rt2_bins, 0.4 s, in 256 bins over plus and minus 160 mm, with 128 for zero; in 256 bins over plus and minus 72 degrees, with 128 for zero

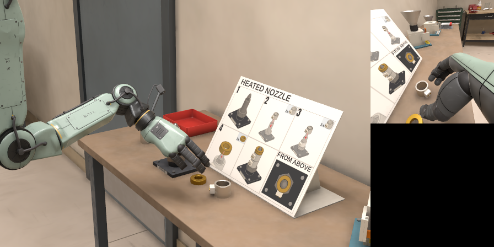R 500 -185 950, 59 -21 -78, -33 -95 0, 62, tips 19 16 149, 30 96 150, 8 97 150, -13 49 76. Camera -535 -1095 1561, 69 63 -34, 67 -74 -1

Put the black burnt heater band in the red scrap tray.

0 137 197 146 128 128 147 116 128 128 128 128 128 128 128 128 128 128 128 129
